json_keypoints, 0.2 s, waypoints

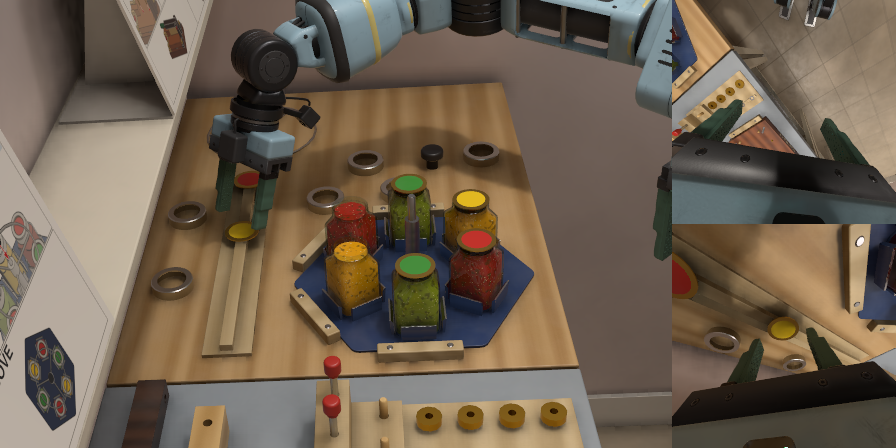R 496 -679 51, 34 3 -94, -10 99 -1, 61. L 431 -32 252, 0 0 -100, 0 100 0, 110. Base. Camera 1119 285 805, -52 -64 -57, -74 66 -6
{"right": {"points": [455.5, -682.6, 163.4, 500.3, -719.2, 50.8, 492.1, -638.8, 50.4]}, "left": {"points": [430.5, -31.7, 372.2, 430.7, 33.2, 252.1, 430.9, -96.8, 252.3]}, "base": [0.0, 0.0, 0.000]}

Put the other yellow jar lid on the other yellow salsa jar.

{"right": {"points": [456.4, -682.3, 158.4, 501.3, -718.9, 45.8, 493.0, -638.5, 45.3]}, "left": {"points": [430.7, -31.7, 372.1, 430.8, 33.2, 252.0, 431.0, -96.8, 252.1]}, "base": [-0.1, 0.0, 0.000]}
